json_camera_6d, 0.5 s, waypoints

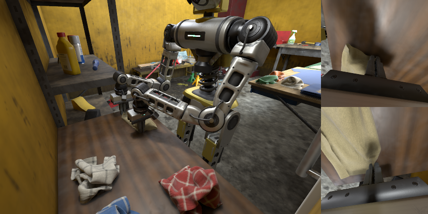R -220 32 887, -6 87 49, -82 24 -53, 4. L -93 109 733, -6 82 57, -81 29 -51, 4. Base. Camera 1269, -2 -89 -46
{"right": {"position": [-0.220, 0.032, 0.887], "rotation": [0.574, 0.430, -0.696, -0.816, 0.236, -0.527], "gripper": 0.004}, "left": {"position": [-0.093, 0.109, 0.733], "rotation": [0.583, 0.495, -0.644, -0.810, 0.294, -0.507], "gripper": 0.004}, "base": [0.000, 0.000, 0.000]}

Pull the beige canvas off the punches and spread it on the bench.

{"right": {"position": [-0.220, 0.032, 0.887], "rotation": [0.573, 0.431, -0.697, -0.817, 0.237, -0.526], "gripper": 0.005}, "left": {"position": [-0.095, 0.110, 0.732], "rotation": [0.583, 0.495, -0.644, -0.810, 0.292, -0.508], "gripper": 0.006}, "base": [0.000, 0.000, 0.000]}
